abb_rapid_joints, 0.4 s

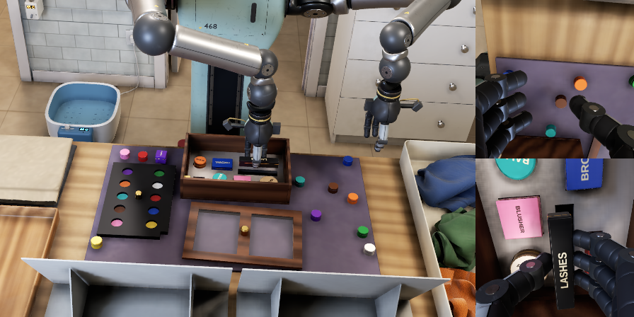R joints 100 -3 -107 103 -70 7 17, 391 86 86, -1 0 -100, -100 2 1, 16, tips 0 -10 145, 23 24 147, 0 24 147, -23 24 147. L joints 140 73 -136 122 -85 12 -47, 405 406 183, -1 0 -100, 100 -3 -1, 43, tips 0 24 145, 23 -35 147, 0 -36 146, -23 -30 146. Torso joints 717. Base. Camera 1822 -46 1314, -76 4 -65, 1 100 6
T_ROB_R: MoveAbsJ [100.4,-3.0,-106.8,102.7,-70.4,6.6,16.6], vmax, fine, tool0;
T_ROB_R: g_MoveTo 16.1;
T_ROB_R: Set_thumb [0.0,-9.6,145.3];
T_ROB_R: Set_index [23.0,24.1,147.4];
T_ROB_R: Set_middle [0.0,24.1,147.4];
T_ROB_R: Set_ring [-23.0,24.3,147.2];
T_ROB_L: MoveAbsJ [140.1,72.6,-136.4,122.5,-85.1,12.3,-47.3], vmax, fine, tool0;
T_ROB_L: g_MoveTo 42.5;
T_ROB_L: Set_thumb [0.0,24.0,145.0];
T_ROB_L: Set_index [23.0,-35.4,146.8];
T_ROB_L: Set_middle [0.0,-36.2,146.3];
T_ROB_L: Set_ring [-23.0,-30.0,146.3];
Set_torso [716.7];
Set_base [0.0,0.0,0.0];

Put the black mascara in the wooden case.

T_ROB_R: MoveAbsJ [98.2,-5.1,-109.4,101.4,-68.1,4.3,17.2], vmax, fine, tool0;
T_ROB_R: g_MoveTo 1.1;
T_ROB_R: Set_thumb [0.0,2.1,140.8];
T_ROB_R: Set_index [23.0,16.1,145.4];
T_ROB_R: Set_middle [0.0,16.1,145.4];
T_ROB_R: Set_ring [-23.0,17.1,145.4];
T_ROB_L: MoveAbsJ [140.1,72.6,-136.5,122.5,-85.1,12.2,-47.2], vmax, fine, tool0;
T_ROB_L: g_MoveTo 42.7;
T_ROB_L: Set_thumb [0.0,23.7,144.7];
T_ROB_L: Set_index [23.0,-35.4,146.9];
T_ROB_L: Set_middle [0.0,-36.1,146.2];
T_ROB_L: Set_ring [-23.0,-30.4,146.1];
Set_base [0.1,-0.1,0.0];
